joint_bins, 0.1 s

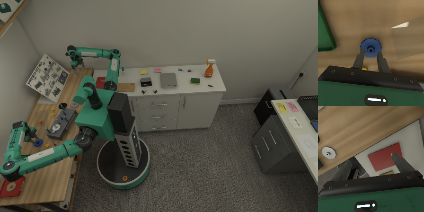R joints 114 79 -90 111 -77 111 -142, 457 -462 214, 1 0 -100, -8 -100 0, 110. L joints 107 46 -110 107 99 -79 58, 566 227 51, 0 0 -100, 1 -100 0, 34. Torso joints 518. Base. Camera -552 720 1406, 13 -60 -79, -98 -20 0

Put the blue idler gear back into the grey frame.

128 128 128 128 128 128 128 255 125 128 127 128 125 130 128 78 128 128 128 128
